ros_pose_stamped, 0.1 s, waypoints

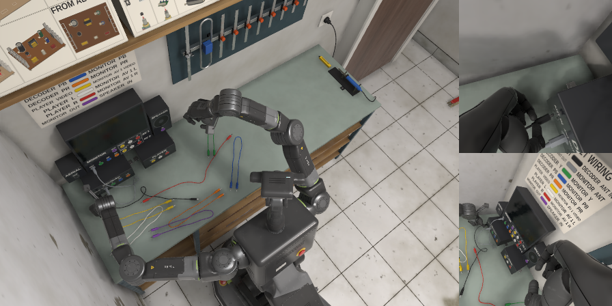R 501 59 527, 0 0 -100, 87 50 0, 8, tips 18 31 106, 18 64 108, 7 43 74, -10 40 66, -22 39 60. L 665 489 26, 50 -44 -74, -2 -86 50, 1, tips 19 -36 106, 18 -57 108, 7 -45 63, -10 -43 57, -22 -42 51. Base. Camera -49 393 1604, 33 -30 -89, -58 -81 6
right_pose: {position: {x: 0.5009, y: 0.0587, z: 0.5272}, orientation: {x: 0.501, y: 0.866, z: 0.000, w: 0.000}}
right_gripper: {position: 0.0080}
right_thumb: {thumb_x: 0.0175, thumb_y: 0.0306, thumb_z: 0.1062}
right_index: {index_x: 0.0180, index_y: 0.0638, index_z: 0.1080}
right_middle: {middle_x: 0.0066, middle_y: 0.0433, middle_z: 0.0743}
right_ring: {ring_x: -0.0099, ring_y: 0.0401, ring_z: 0.0664}
right_little: {little_x: -0.0216, little_y: 0.0390, little_z: 0.0599}
left_pose: {position: {x: 0.6649, y: 0.4893, z: 0.0265}, orientation: {x: 0.932, y: 0.057, z: 0.254, w: 0.254}}
left_gripper: {position: 0.0005}
left_thumb: {thumb_x: 0.0185, thumb_y: -0.0357, thumb_z: 0.1064}
left_index: {index_x: 0.0184, index_y: -0.0570, index_z: 0.1079}
left_middle: {middle_x: 0.0066, middle_y: -0.0453, middle_z: 0.0629}
left_ring: {ring_x: -0.0101, ring_y: -0.0432, ring_z: 0.0566}
left_little: {little_x: -0.0222, little_y: -0.0417, little_z: 0.0509}
base: {forward: 0.0000, left: 0.0000, turn_left: 0.000}

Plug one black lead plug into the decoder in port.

right_pose: {position: {x: 0.5008, y: 0.0586, z: 0.5271}, orientation: {x: 0.507, y: 0.862, z: -0.002, w: 0.000}}
right_gripper: {position: 0.0084}
right_thumb: {thumb_x: 0.0176, thumb_y: 0.0309, thumb_z: 0.1059}
right_index: {index_x: 0.0181, index_y: 0.0639, index_z: 0.1081}
right_middle: {middle_x: 0.0066, middle_y: 0.0433, middle_z: 0.0735}
right_ring: {ring_x: -0.0099, ring_y: 0.0402, ring_z: 0.0665}
right_little: {little_x: -0.0213, little_y: 0.0391, little_z: 0.0595}
left_pose: {position: {x: 0.6670, y: 0.4896, z: 0.0240}, orientation: {x: 0.931, y: 0.040, z: 0.259, w: 0.254}}
left_gripper: {position: 0.0000}
left_thumb: {thumb_x: 0.0192, thumb_y: -0.0404, thumb_z: 0.1044}
left_index: {index_x: 0.0200, index_y: -0.0518, index_z: 0.1050}
left_middle: {middle_x: 0.0066, middle_y: -0.0454, middle_z: 0.0629}
left_ring: {ring_x: -0.0104, ring_y: -0.0431, ring_z: 0.0558}
left_little: {little_x: -0.0217, little_y: -0.0417, little_z: 0.0514}
base: {forward: -0.0001, left: 0.0000, turn_left: 0.000}
